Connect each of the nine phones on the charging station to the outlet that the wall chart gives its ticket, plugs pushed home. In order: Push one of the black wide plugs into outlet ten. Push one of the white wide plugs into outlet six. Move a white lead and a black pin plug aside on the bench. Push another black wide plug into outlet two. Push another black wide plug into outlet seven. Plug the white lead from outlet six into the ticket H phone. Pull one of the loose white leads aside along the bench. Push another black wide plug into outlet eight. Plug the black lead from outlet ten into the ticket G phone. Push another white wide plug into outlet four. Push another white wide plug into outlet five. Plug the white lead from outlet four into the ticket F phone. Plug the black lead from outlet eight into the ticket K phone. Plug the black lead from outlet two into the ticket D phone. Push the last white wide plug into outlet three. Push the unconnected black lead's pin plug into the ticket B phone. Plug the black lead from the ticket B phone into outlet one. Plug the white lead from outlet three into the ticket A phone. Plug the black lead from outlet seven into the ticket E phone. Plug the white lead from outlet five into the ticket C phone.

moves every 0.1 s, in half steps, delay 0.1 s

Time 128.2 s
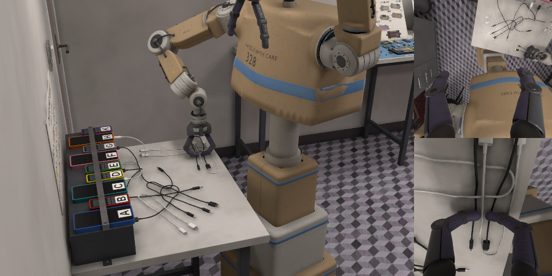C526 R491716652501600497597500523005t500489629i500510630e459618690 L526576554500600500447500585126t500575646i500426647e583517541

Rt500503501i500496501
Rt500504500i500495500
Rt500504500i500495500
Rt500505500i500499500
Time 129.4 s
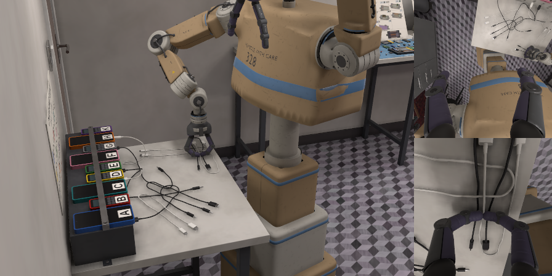C526 R491715651501600497597500523000t500492630i500507631e458618690 L526576554500600500447500585126t500575646i500426647e583517541

R502464492e486480484
R502462490
R502468492
R502476494
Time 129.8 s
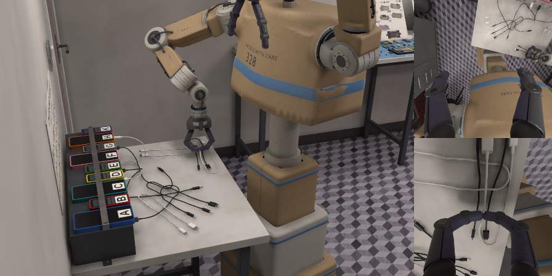C526 R491708650501600497597500523000t500492630i500507631e456614687 L526576554500600500447500585126t500575646i500426647e583517541

R502486496
R502494498
hold
hold
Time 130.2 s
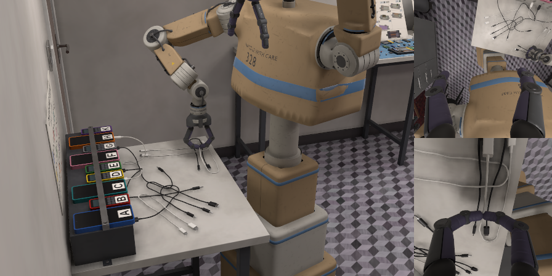C526 R491706649501600497597500523000t500492630i500507631e455613686 L526576554500600500447500585126t500575646i500426647e583517541

hold
R494484486
R484470472500496500500
R472466456500490500500
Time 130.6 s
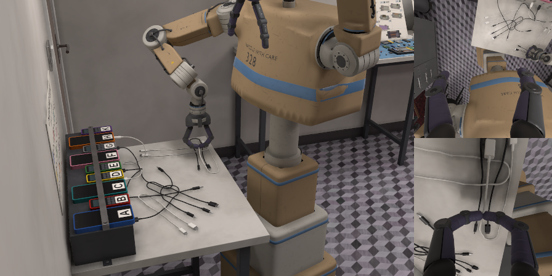C526 R489703647501600497597500524000t500492630i500507631e454611684 L526576554500600500447500585126t500575646i500426647e583517541

R462472444500488500500
R460478438500488500500
R462480434500486500500
R479488430500486502500
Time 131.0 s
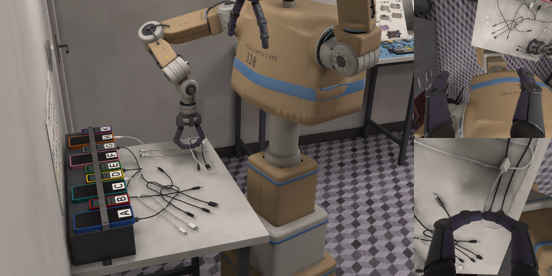C526 R480699633502600497594500533000t500492630i500507631e451606674 L526576554500600500447500585126t500575646i500426647e583517541

R501496426500486502500
R517504424500486500500e507504416
R523508426500486500500e513506418
R527508426500486502500e517510422
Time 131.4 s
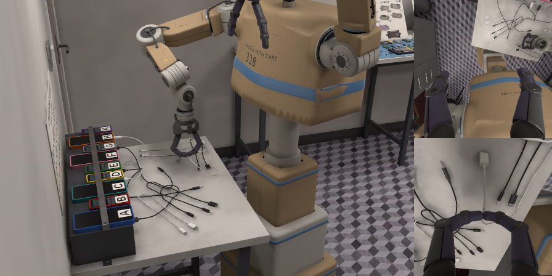C526 R482700617502600497590500543000t500492630i500507631e453607657 L526576554500600500447500585126t500575646i500426647e583517541

R531510428498486502500e523512424
R536518436498488500500
R544524442500486500500
R552528450500486500500
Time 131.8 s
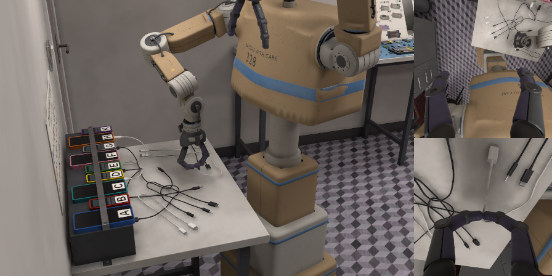C526 R489704603502600498585500552000t500492630i500507631e459610642 L526576554500600500447500585126t500575646i500426647e583517541

R556532456498486500500
R554532460498488502500
R552532462498488502500
R540524472498490500500
